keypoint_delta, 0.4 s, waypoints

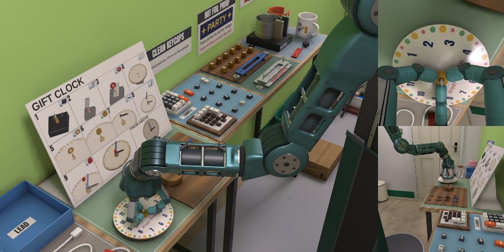R -116 833 766, 0 100 -1, 63 -1 -78, 16, tips 0 -16 135, 14 8 136, -15 8 136. Base. Camera 852, 0 59 81, 100 0 0

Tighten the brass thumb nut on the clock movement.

R500501500526499493470499508t500504497i492496495m508495495 B500500500
